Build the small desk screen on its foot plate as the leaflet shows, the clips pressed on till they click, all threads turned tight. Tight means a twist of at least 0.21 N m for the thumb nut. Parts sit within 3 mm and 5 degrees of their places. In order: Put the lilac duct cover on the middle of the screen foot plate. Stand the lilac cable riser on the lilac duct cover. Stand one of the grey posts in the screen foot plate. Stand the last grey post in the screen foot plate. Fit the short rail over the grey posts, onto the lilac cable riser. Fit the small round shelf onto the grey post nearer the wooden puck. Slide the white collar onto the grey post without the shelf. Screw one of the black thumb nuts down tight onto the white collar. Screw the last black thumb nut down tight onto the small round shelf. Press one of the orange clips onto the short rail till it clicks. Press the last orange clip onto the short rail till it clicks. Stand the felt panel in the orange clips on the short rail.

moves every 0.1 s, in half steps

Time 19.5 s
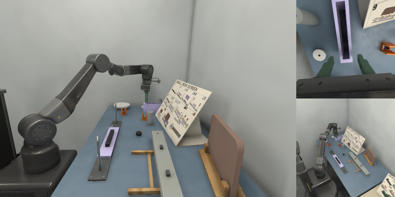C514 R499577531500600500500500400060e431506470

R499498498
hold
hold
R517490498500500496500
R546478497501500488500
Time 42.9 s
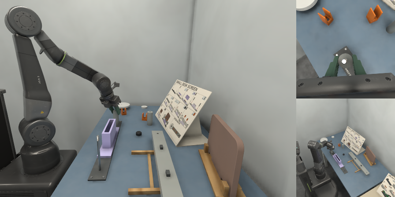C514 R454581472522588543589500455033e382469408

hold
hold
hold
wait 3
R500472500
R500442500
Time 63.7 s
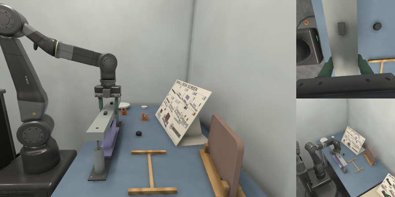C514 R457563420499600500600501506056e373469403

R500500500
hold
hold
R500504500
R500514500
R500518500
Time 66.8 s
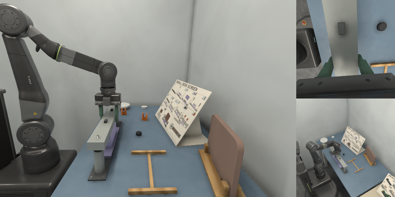C514 R457572420500600500600500506056e377469404

R500528500
R497514499
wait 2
R500498500
hold
R500502500500500500514
hold
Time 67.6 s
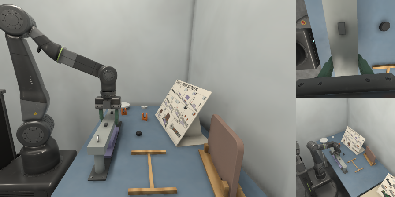C514 R457575420500600500600500506056e379469405

hold
hold
hold
hold
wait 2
R500470500
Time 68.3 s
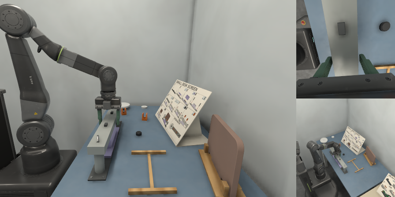C514 R457576420500600500600500506070e379469405

R499440503
R496426513495502498500
R491432530487504497500
R484456560479506495500
R478480583471508492500
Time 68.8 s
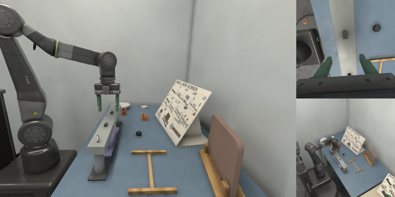C514 R455561424501600494600499504070e373469401

R475492596469510489500
R476496598470510486500
R476498598473506482500
R476500598473504478500
R477504600476504474500
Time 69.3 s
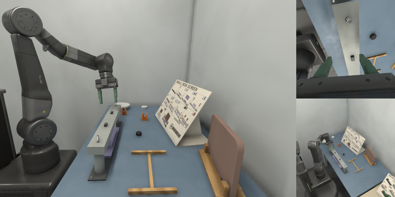C514 R448558452515592464599483499070e383469410

R480508600481502472500
R480510600484498468500
R479512599487496466500
R480516600491494464500
R482518600494492463500
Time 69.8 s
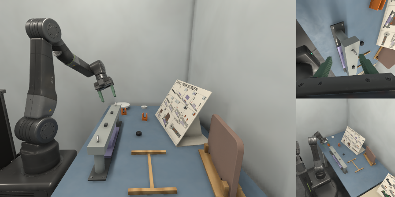C514 R443560477539579452590457503070e386473434

R482522600499488462500
R482526601503486462500
R484528600506484463500
R484532600508482464500
R482534600513480464500
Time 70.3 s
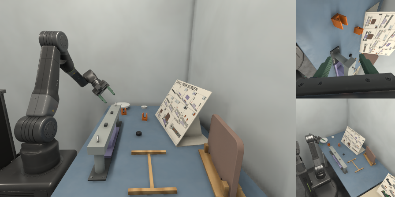C514 R438567505569559459569428512070e382482457

R482536600516476465500
R482538601519474468500
R482540601523472470503
R482540600525472474500
R482540595524472476500
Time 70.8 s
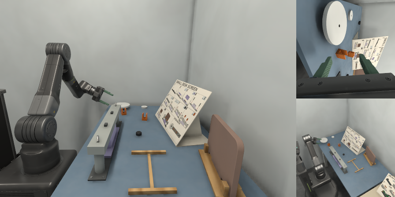C514 R431578535592537488538408509070e375495475

R485534580522474482500
R490526559518480486500
R498512530510490493500
R502504508504496498500
hold
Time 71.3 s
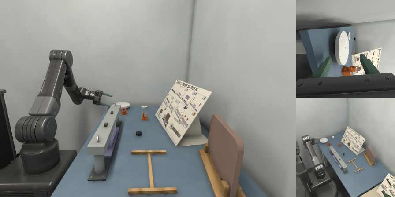C514 R428584548596527506527404502073e374502483

hold
hold
hold
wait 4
R518508500
R534516500
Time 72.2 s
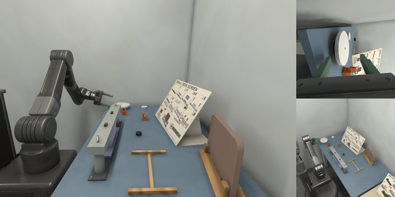C514 R431585548596527506527404502073e375502483

R543514500
R541508501
R540504499
R536502500
R524498499
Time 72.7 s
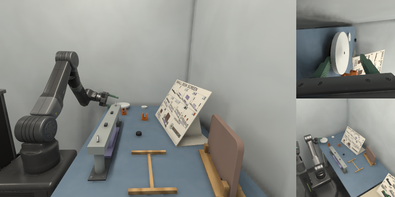C514 R441587549596528506528404502073e381503485

hold
hold
R499500498500500500460
R499500498500500500460
R501500497500500500460
hold
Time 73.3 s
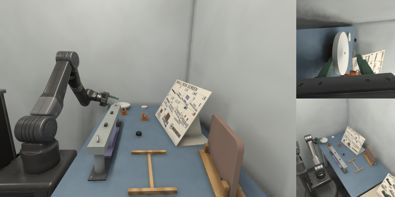C514 R441587549596528506527404502045e382504485

R502498499500500500460
R500498500500500500466
hold
hold
hold
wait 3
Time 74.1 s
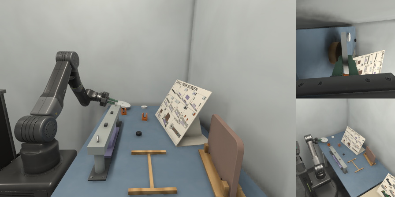C514 R441587549596528506527404502011e382504485

R502476486
R502452470501502497500
R501440445502506495500
R503440427500508491500
R502438416500510491500
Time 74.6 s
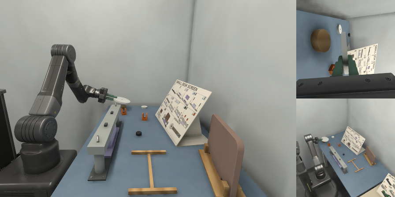C514 R442574536597524502524403501011e382495476

R502438413500510491500
R502440413501508488500
R504442412501508488500
R504448408499510489500
R503456406499512489500
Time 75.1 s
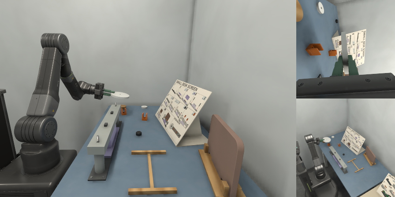C514 R443560513599515494515401499011e381483459

R503466402499512489500
R504474399499510489500
R503482397499510489500
R503488397499512489500
R502492400498512488500
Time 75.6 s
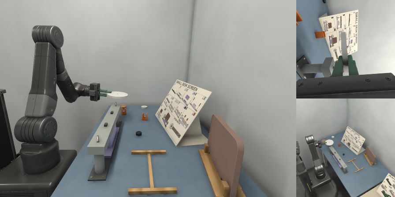C514 R443554486599505484505400499011e382477446

R502496404499510489500
R502512429498508492500
R501524459
R501520484
hold
